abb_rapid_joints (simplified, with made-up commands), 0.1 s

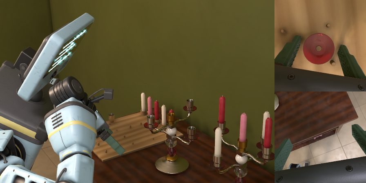R joints 123 45 -42 136 -87 111 -114, 401 -179 354, 54 20 -82, 34 -94 0, 110. L joints 123 132 -114 136 -117 51 21, 257 532 29, 42 9 -90, 18 -98 -1, 69. Torso joints 350. Base. Camera 493 -1256 928, -2 93 -37, 100 0 -4
T_ROB_R: MoveAbsJ [122.8,45.1,-42.3,135.8,-87.2,110.7,-114.1], v10, fine, tool0;
T_ROB_R: g_MoveTo 110.0;
T_ROB_L: MoveAbsJ [122.6,131.8,-113.8,135.8,-117.1,51.3,21.1], v10, fine, tool0;
T_ROB_L: g_MoveTo 68.9;
Set_torso [350.3];
Set_base [0.0,0.0,0.0];

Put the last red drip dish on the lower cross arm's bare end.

T_ROB_L: g_MoveTo 46.9;
Set_base [-0.1,-0.1,0.0];
